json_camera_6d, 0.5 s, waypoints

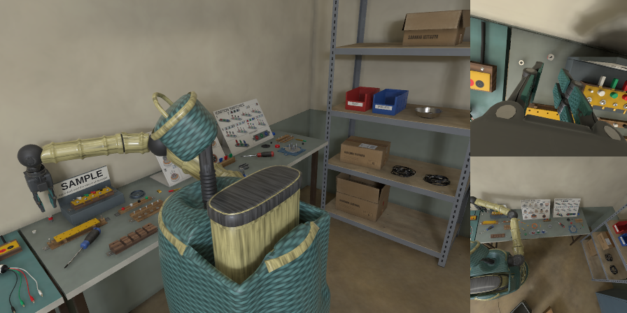R -780 195 1268, -7 85 51, 74 -31 60, 31. Base. Camera 735, -6 -92 -39
{"arm": {"position": [-0.780, 0.195, 1.268], "rotation": [-0.671, -0.419, 0.611, 0.739, -0.306, 0.601], "gripper": 0.031}, "base": [0.000, 0.000, 0.000]}

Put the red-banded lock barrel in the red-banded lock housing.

{"arm": {"position": [-0.817, 0.218, 1.321], "rotation": [-0.746, -0.406, 0.528, 0.657, -0.323, 0.681], "gripper": 0.031}, "base": [0.000, 0.000, 0.000]}
